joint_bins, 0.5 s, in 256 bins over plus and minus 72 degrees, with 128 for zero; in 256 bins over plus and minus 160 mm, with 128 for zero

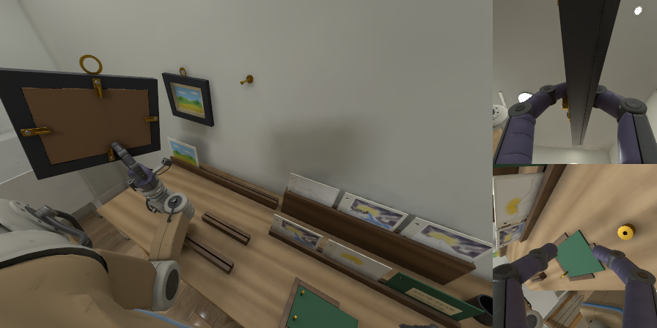R joints 41 75 -66 138 -37 -19 -95, 297 -206 92, 34 58 -75, -57 -50 -65, 40, tips 0 -28 146, 0 28 147. L joints 12 -1 32 90 63 91 14, 226 463 369, -19 0 98, 16 99 3, 5, tips 0 12 145, 0 -9 143. Torso joints 527. Base. Head 31 39. Camera 91 44 588, 66 40 -63, 52 -85 0

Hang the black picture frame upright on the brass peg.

128 128 128 128 128 128 128 81 128 128 128 128 128 128 133 140 118 113 146 149 61 0 128 128 128 128 128 128 128 128 128 128 128 128
